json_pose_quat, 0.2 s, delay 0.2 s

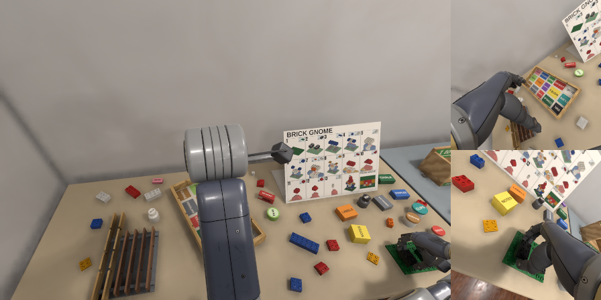R 335 -655 34, -1 0 -100, 100 -3 -1, 43, tips 15 17 124, 23 75 125, 6 75 125, -10 43 56, -22 42 51. L 426 -49 381, 0 0 -100, -100 0 0, 96, tips 15 12 123, 21 -106 124, 4 -106 125, -13 -107 122, -28 -104 102. Base. Camera 116 -17 761, 75 -12 -65, -15 -99 0
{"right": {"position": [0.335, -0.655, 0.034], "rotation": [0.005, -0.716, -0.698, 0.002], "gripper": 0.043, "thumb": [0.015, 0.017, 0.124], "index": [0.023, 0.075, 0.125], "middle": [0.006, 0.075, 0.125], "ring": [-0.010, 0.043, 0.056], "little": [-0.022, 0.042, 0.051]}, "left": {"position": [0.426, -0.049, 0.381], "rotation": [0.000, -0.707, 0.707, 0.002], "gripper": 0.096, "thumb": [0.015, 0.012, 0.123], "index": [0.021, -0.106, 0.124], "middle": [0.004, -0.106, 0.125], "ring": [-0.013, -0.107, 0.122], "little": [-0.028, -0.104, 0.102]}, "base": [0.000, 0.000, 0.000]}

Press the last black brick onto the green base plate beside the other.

{"right": {"position": [0.335, -0.655, 0.030], "rotation": [0.004, -0.717, -0.698, 0.002], "gripper": 0.028, "thumb": [0.016, 0.035, 0.121], "index": [0.023, 0.065, 0.124], "middle": [0.006, 0.066, 0.122]}}
